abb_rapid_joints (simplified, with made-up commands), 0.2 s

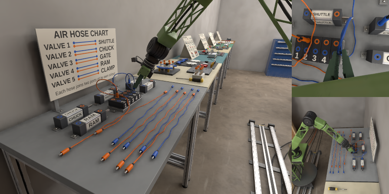R joints 9 34 105 45 19 -68, 922 -78 62, 47 16 -87, 32 -95 0, 11. Torso joints 541. Base. Camera 472 704 371, 41 -83 -37, -90 -44 1
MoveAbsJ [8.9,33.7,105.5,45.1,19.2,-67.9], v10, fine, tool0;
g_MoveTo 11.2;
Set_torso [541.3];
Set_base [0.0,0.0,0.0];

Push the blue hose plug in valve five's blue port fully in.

MoveAbsJ [9.4,34.0,104.8,44.8,19.5,-68.0], v50, fine, tool0;
g_MoveTo 0.5;
Set_base [0.0,-0.1,0.0];
